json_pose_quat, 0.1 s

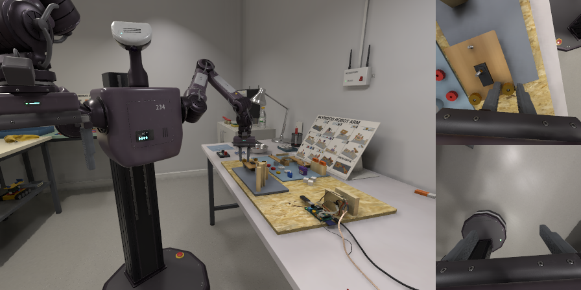R 425 -323 298, 0 0 -100, 0 -100 0, 110. L 145 487 73, 0 0 -100, -81 -59 0, 28. Base. Camera 847 -339 410, -72 66 -23, 68 73 -3
{"right": {"position": [0.425, -0.323, 0.298], "rotation": [0.000, -1.000, 0.000, 0.001], "gripper": 0.110}, "left": {"position": [0.145, 0.487, 0.073], "rotation": [0.002, 0.891, -0.453, 0.000], "gripper": 0.028}, "base": [0.000, 0.000, 0.000]}

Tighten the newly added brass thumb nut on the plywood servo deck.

{"right": {"rotation": [0.001, -1.000, 0.000, 0.000]}, "left": {"position": [0.145, 0.488, 0.073], "rotation": [-0.002, 0.971, -0.241, 0.003]}}
